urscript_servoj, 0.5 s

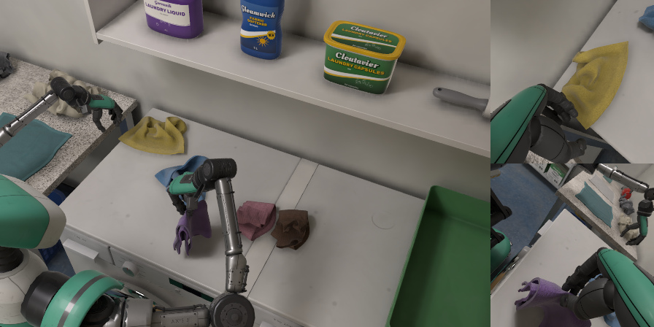R joints 82 60 -40 104 115 -97 -42, 456 -214 1013, 0 0 -100, -1 100 0, 4, tips 16 32 125, 21 51 126, 5 51 126, -12 47 122, -27 49 109. L joints 93 40 -60 70 74 -71 -1, 700 226 942, 0 0 -100, -90 43 0, 34, tips 15 -22 124, 21 -71 126, 4 -72 125, -13 -72 122, -28 -74 109. Torso joints 162. Base. Camera -224 -719 2066, 62 30 -72, 44 -90 0
servoj([1.4299, 1.0556, -0.6942, 1.8171, 2.0100, -1.6897, -0.7415]) # right
rq_move(245) # right
set_thumb([0.016, 0.032, 0.125]) # right
set_index([0.021, 0.051, 0.126]) # right
set_middle([0.005, 0.051, 0.126]) # right
set_ring([-0.012, 0.047, 0.122]) # right
set_little([-0.027, 0.049, 0.109]) # right
servoj([1.6163, 0.7021, -1.0403, 1.2188, 1.2917, -1.2449, -0.0097]) # left
rq_move(164) # left
set_thumb([0.015, -0.022, 0.124]) # left
set_index([0.021, -0.071, 0.126]) # left
set_middle([0.004, -0.072, 0.125]) # left
set_ring([-0.013, -0.072, 0.122]) # left
set_little([-0.028, -0.074, 0.109]) # left
set_torso([0.162])
set_base([0.000, 0.000, 0.0000])

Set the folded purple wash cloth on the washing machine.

servoj([1.3694, 1.1893, -0.6247, 1.7118, 2.0686, -1.7820, -0.9263]) # right
rq_move(255) # right
set_thumb([0.021, 0.075, 0.104]) # right
set_index([0.019, 0.028, 0.115]) # right
set_middle([0.005, 0.038, 0.119]) # right
set_thumb([0.015, -0.023, 0.124]) # left
set_base([0.000, 0.000, -0.0001])
